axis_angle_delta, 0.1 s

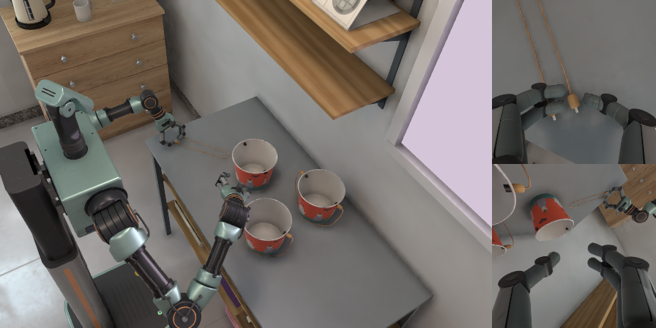R 486 -177 300, 44 76 -48, -67 63 38, 38, tips 0 -28 146, 12 27 146, -12 27 146. L 487 319 24, 29 -38 -88, -95 -25 -21, 20, tips 0 19 129, 12 -18 130, -12 -18 130. Base. Camera -13 -1003 1576, 35 53 -77, 86 -51 4

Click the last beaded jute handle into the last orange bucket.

right position: 0.0 0.0 0.0; gripper: 3.8; thumb: 0.0 0.0 0.0; index: 0.0 0.0 0.0; middle: 0.0 0.0 0.0
left position: 0.2 0.1 -1.3; rotation: 0.90 -0.24 0.37 0.1; gripper: 2.0; thumb: 0.0 0.0 0.0; index: 0.0 0.0 0.0; middle: 0.0 0.0 0.0
